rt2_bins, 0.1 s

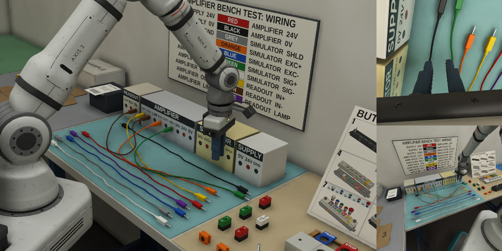R 469 -325 89, 0 -2 -100, -99 12 0, 20. Base. Camera -719 -658 700, 86 31 -40, 35 -94 4

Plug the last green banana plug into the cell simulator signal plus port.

0 119 113 125 129 127 113 209 128 128 128
